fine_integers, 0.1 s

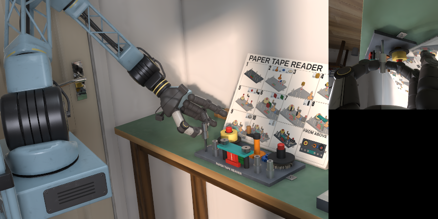R 596 148 85, 39 -62 -68, 87 50 5, 13, tips 0 -21 158, 30 105 172, 0 16 160, -30 101 174. Base. Camera -125 -1006 621, 43 85 -32, 87 -48 -9
59587,14821,8483,12069,20404,-4635,1296,0,-2057,15802,3034,10501,17188,0,1568,16007,-3034,10120,17359,0,0,0

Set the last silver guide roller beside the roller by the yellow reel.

59525,14772,7867,12072,20414,-4616,0,0,-1820,15653,3034,10566,17149,0,992,15718,-3034,10114,17364,1,0,-3
